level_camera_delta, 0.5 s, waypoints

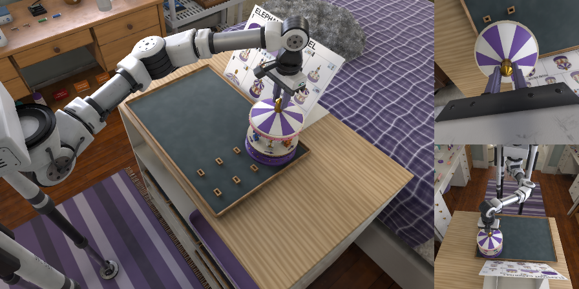R 186 642 666, 0 100 0, -56 0 83, 25. Base. Camera 858, 0 79 62, 100 0 0

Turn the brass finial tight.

R500500500500502500521 B500500500
